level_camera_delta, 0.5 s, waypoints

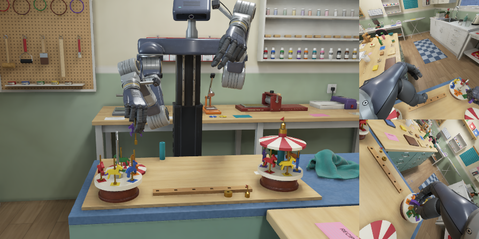R -144 263 1071, -11 99 -11, 43 -6 -90, 3, tips 15 38 124, 23 56 125, 6 55 125, -10 42 56, -22 42 51. L 117 36 1025, -50 87 -5, -10 0 99, 47, tips 15 -16 125, 24 -78 125, 7 -78 125, -10 -41 66, -21 -39 60. Base. Camera 470, 0 21 98, 100 -1 0

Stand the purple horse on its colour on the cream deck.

R416483496500466500497t502520492i499491497m499490495r500500501l501499501 L499500500500500500501t500500500i500500500m500500500r500500500l500500500 B500500500
